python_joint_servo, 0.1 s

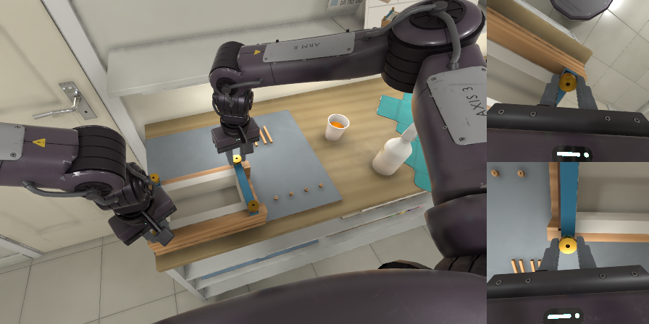R joints 100 25 -113 88 -72 9 147, 515 -113 122, 0 0 -100, -12 99 0, 26. L joints 119 26 -132 125 -53 6 -152, 362 113 122, 0 0 -100, -45 90 0, 26. Torso joints 812. Base. Head -16 54. Camera 126 -20 654, 56 -16 -81, -28 -96 0
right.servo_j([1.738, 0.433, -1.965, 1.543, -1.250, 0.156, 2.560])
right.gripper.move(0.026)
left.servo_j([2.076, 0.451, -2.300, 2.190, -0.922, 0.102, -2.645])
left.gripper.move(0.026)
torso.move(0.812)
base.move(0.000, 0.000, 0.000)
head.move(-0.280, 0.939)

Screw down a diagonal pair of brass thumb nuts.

right.servo_j([1.705, 0.442, -1.913, 1.529, -1.290, 0.133, 2.888])
right.gripper.move(0.038)
left.servo_j([2.115, 0.423, -2.341, 2.195, -0.875, 0.121, -2.983])
left.gripper.move(0.038)
torso.move(0.811)
